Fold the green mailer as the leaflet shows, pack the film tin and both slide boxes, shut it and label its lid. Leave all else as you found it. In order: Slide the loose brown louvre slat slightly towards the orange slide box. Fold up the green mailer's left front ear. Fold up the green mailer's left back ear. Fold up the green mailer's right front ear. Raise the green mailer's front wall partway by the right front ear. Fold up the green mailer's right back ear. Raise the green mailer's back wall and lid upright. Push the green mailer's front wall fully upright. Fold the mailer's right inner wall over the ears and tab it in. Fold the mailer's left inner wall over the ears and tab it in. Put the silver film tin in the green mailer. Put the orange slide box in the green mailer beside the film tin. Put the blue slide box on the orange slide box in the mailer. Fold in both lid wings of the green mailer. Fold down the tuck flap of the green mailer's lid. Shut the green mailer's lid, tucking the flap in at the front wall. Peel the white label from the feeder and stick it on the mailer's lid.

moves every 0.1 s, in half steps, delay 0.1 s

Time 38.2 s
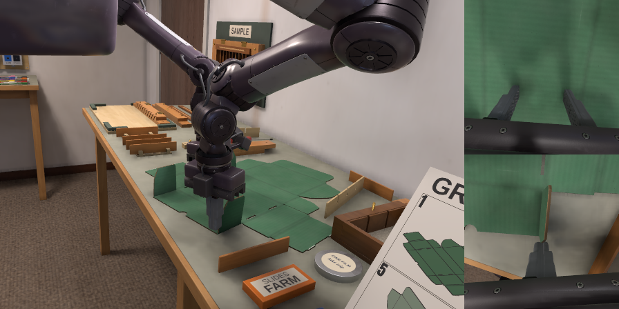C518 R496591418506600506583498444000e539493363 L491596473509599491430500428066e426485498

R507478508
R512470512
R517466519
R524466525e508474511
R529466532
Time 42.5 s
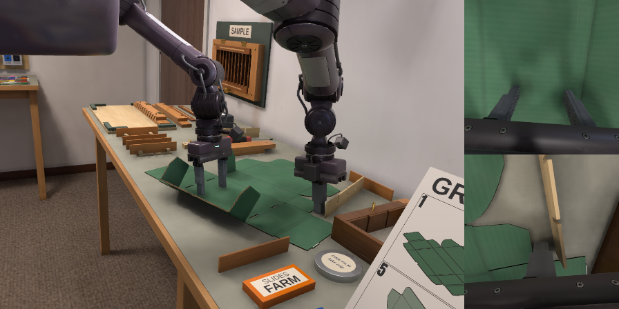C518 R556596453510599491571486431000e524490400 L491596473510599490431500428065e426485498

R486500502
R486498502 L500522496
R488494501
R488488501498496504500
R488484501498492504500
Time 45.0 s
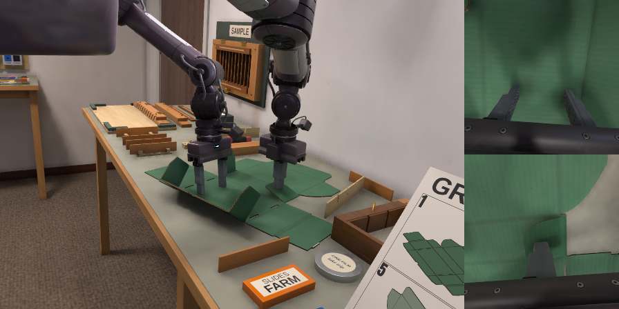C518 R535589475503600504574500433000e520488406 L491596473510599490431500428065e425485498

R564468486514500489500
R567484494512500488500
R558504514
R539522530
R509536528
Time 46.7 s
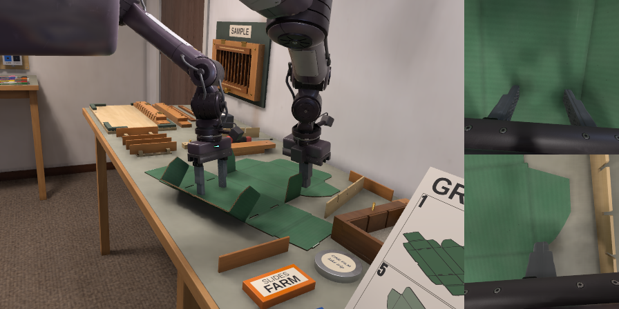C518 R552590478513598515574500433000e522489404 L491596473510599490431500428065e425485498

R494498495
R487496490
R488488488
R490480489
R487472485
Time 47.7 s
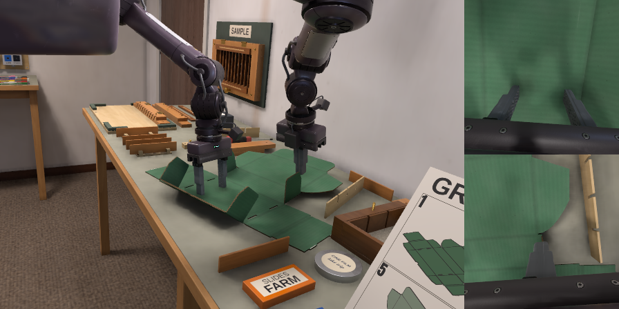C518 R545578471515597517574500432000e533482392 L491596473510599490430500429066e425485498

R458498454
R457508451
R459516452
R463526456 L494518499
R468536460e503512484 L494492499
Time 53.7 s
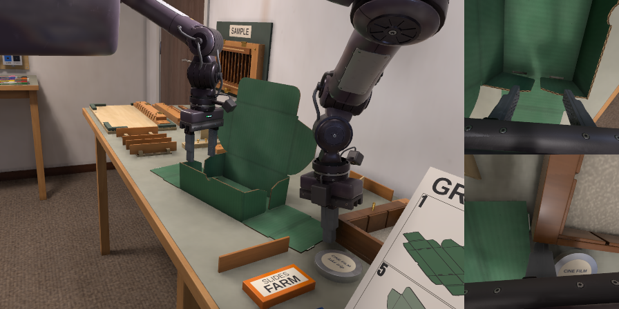C518 R552594416510599491572486432000e542485361 L482579486501600500431500427065e420472504

R496512503e498500513 L491528496
R494522504 L495528497
R494514504 L497528496
R494504504
R489502508 L496526494
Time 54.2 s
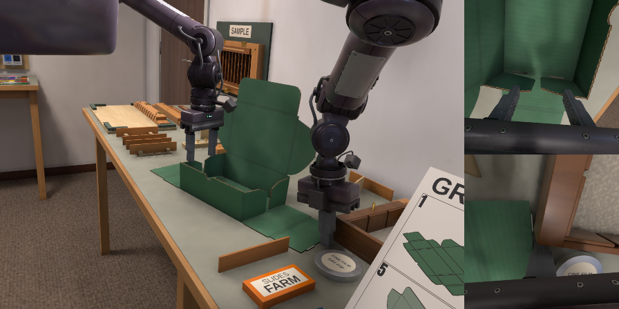C518 R552596417510599491572486432000e541485363 L482579487500600500431501427064e421473503

R485500513
R488498512
R491494509
R491486509502504501500
R489478508502508501500
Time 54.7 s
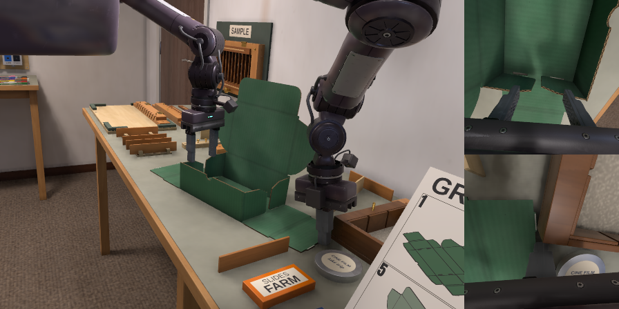C518 R551596418511599490571485431000e541485364 L483579486500600501431501428064e421473503

R488472512
R484468515505502504500
R482462520509500509500
R479460521510498511500
R478464523512498512500
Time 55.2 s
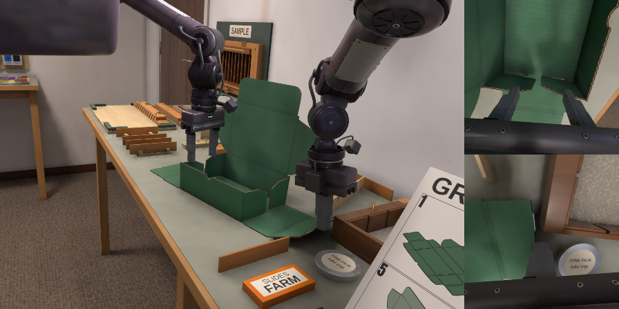C518 R549587419508599493569490428000e542483361 L483579486501600501431501428064e421473503

R479474521514500513500 L492526498
R495490506511500510500
R512508488 L489526499
R522526477 L488516501
R523540475 L488508501
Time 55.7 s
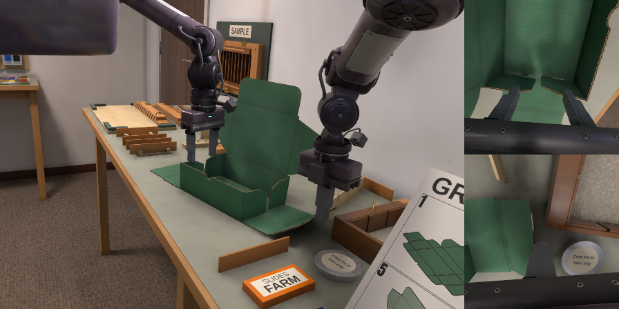C518 R549585419501600500569500428000e543481355 L483579486501600500431501428065e420473503

R515552483 L490508502
R503556493500500500500e495520520
R495536502501500503500
R489508508505500504500
R489492510510500507500
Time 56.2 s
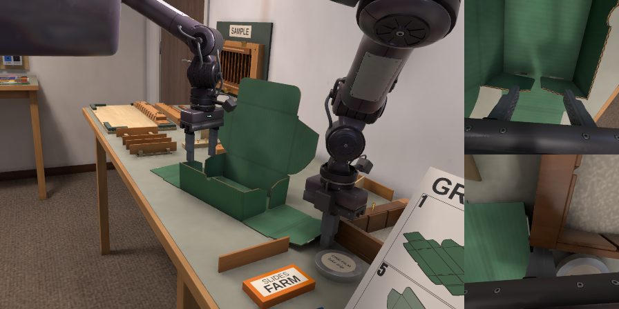C518 R551596417499600501569502428000e542485356 L482579486501600500431501428066e420472504

R489484510512500508500
R488474512516500512500
R481464517522498515500 L494508499499500502500
R478456523524498516500
R476452524522498515500
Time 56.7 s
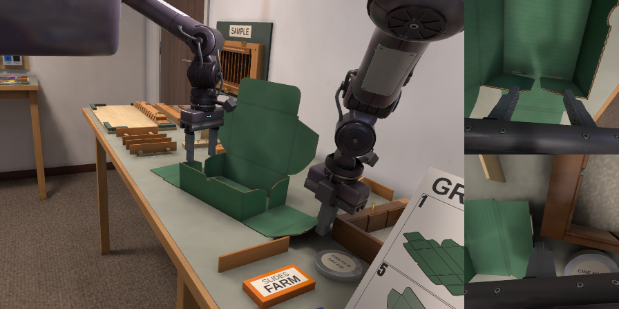C518 R548590420488598516569520430000e542483348 L482579486500600500431500428066e420472504

R473448529519500511500
R469446532517500506500
R468446536513498500500
R464450538507500494500
R461454546502502487500e507490523
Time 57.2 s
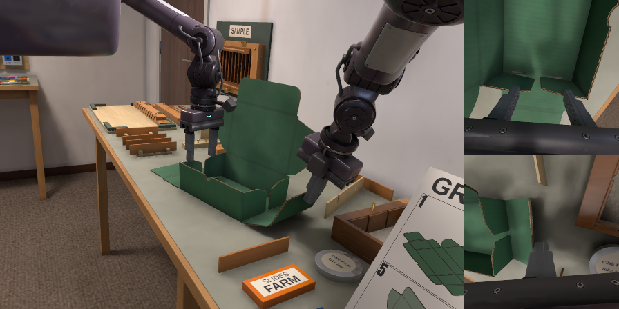C518 R541576428483594531568534435000e541480340 L482579486500600500431500428066e420472504

R457460548498502481500e509490542
R452468555494502475500
R452476555492504474500
R470486536495502482500
hold
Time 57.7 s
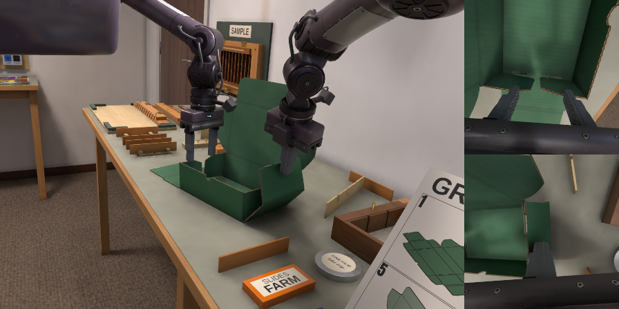C518 R530567441501596528571519432000e543478351 L482579486500600500431500428066e420472504

hold
hold
R484500515503502495540
R474498527505502489540
R475498526506500487540
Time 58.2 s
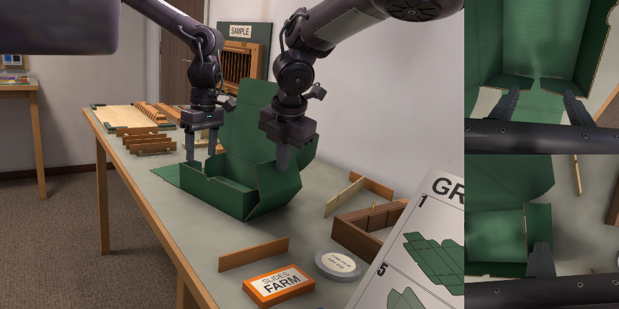C518 R528566443505596529571516432000e543478354 L482579486500600500431500428066e420472504

R483502518508500488540
R490510513511500490540
R491516509512500488540
R492524507514498489540
R492530507518496491535
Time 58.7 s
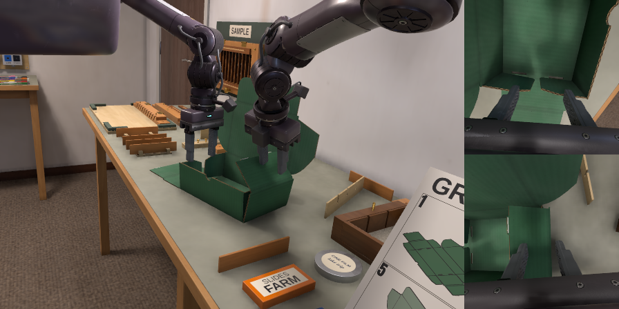C518 R525568448516591538573515433048e543481356 L482579486500600500431500428066e420472503

R492528503519496492500e496510476
R492526498517496492500e497508479
R493528497511496496500
R495532496504496500500
R499522497
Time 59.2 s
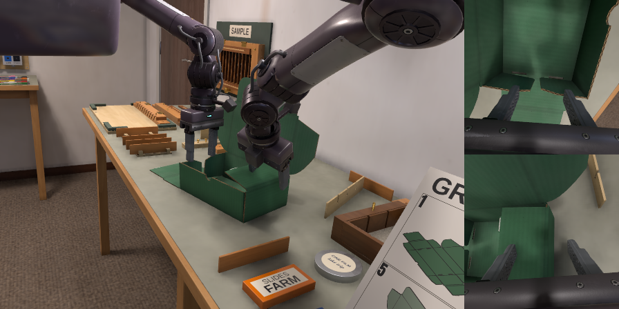C518 R523576449519584551576520438076e541485350 L482579486500600500431500428066e420473504

R499510497
hold
R499502497498500499476
hold
hold
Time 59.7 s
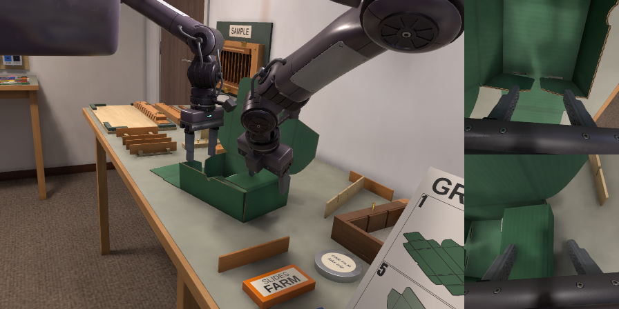C518 R523577449519584551576521438076e541486349 L482579486500600500431500428066e420472504

hold
hold
hold
R499502502
R488502512
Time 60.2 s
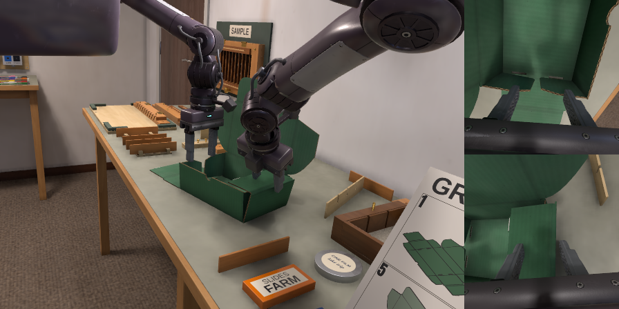C518 R523577448519584551576521438052e541486349 L482579486500600500431500428066e420473504

R479506521
R483520516491506491500
R495532506484512486500
R499522502489510490500
R498508499495504496500
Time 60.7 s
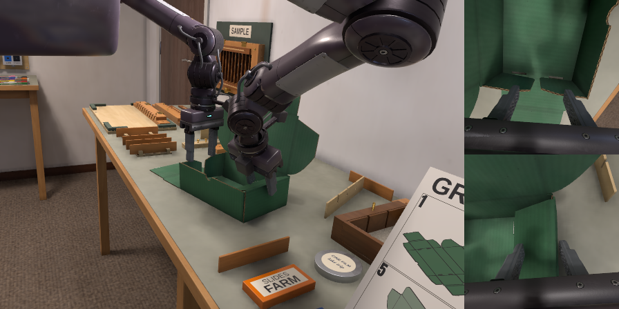C518 R520582452526586544574512433052e540490358 L482579486500600500431500428066e420473504

R499502497
hold
R501504498498500499478 L494508499500500500505
R505514494494504493500 L496510498
R510526489490508489500e492512532
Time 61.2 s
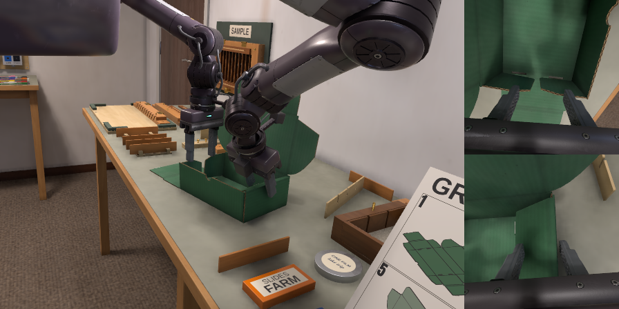C518 R521583451528586543573510432052e539491360 L482579486500600500431500428066e420472504

R514536484487508490500 L497510496
R517538482490506493500 L497512496
R510536487
R505528494499502497500
R505520494499502497469
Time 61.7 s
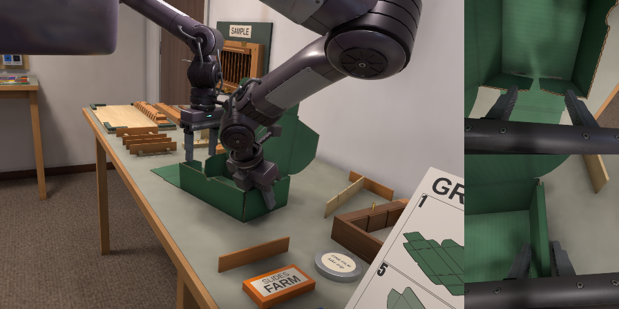C518 R523591449536586536570501428031e537495365 L482579486500600499431500428070e420473503

R506514492
hold
hold
R507506490496500498500
L496514498
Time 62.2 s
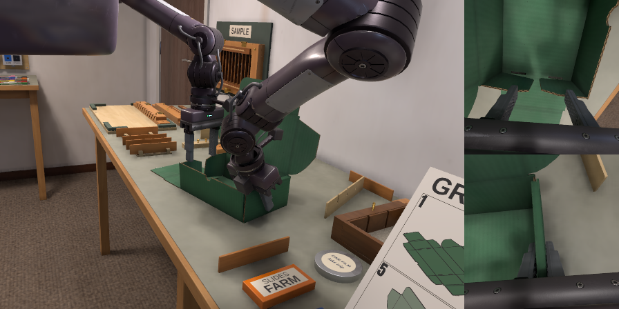C518 R524592448536586535569501427009e537495364 L483578486500600500431500428070e420473503

hold
hold
R498516499 L496514498502500501491
R498524499
R498526499 L496516498
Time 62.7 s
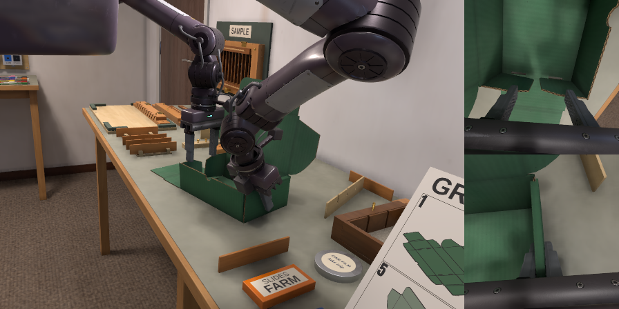C518 R524592448537586535569500428009e537495365 L483578486500600500431500428070e421473503

R498526499500500500511
hold
hold
hold
hold
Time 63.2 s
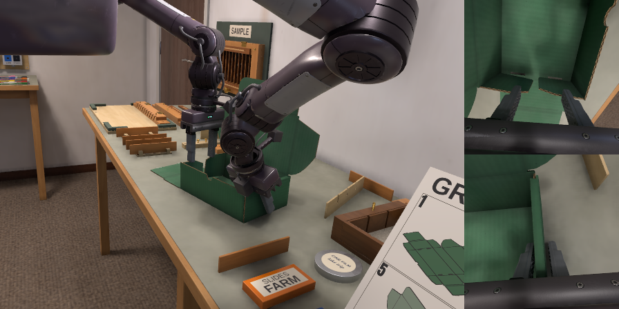C518 R523593448536587534569500428020e537496365 L483579486499600500431499428060e421473503

hold
R502516501502500496500
R502516501502500496480
R501512503
R503506504
